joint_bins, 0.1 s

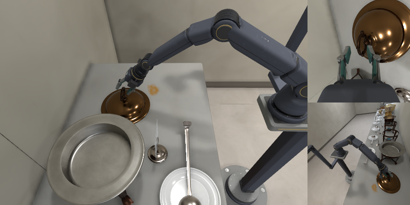R joints 13 56 -2 75 7 12 75, 753 -160 130, 58 -14 -80, -80 4 -59, 46. Camera 550 467 773, 7 -64 -76, -100 -5 -5

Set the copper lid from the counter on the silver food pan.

128 133 128 122 128 130 128 80
